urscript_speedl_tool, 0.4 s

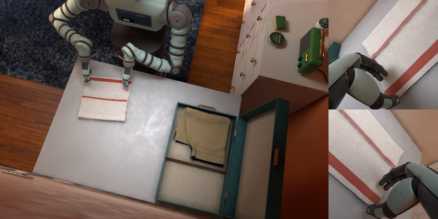R -350 1464 685, 0 100 0, -11 0 -99, 40, tips 13 13 105, 18 66 105, 3 66 105. L -128 1464 665, 0 100 0, 11 0 99, 40, tips 13 -13 104, 18 -66 106, 3 -66 105. Base. Camera 1495, 6 95 31, 100 -7 0

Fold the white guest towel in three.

speedl(in_tool([0.000, 0.000, 0.000, 0.00, 0.00, 0.00]), a=5) # right
rq_move(127) # right
set_thumb([0.000, 0.000, 0.000]) # right
set_index([0.000, 0.000, 0.000]) # right
set_middle([0.000, 0.000, 0.000]) # right
speedl(in_tool([0.000, 0.000, 0.004, 0.00, 0.00, 0.00]), a=5) # left
rq_move(128) # left
set_thumb([0.000, 0.000, 0.000]) # left
set_index([0.000, 0.000, 0.000]) # left
set_middle([0.000, 0.000, 0.000]) # left
set_base([0.000, 0.000, 0.000])
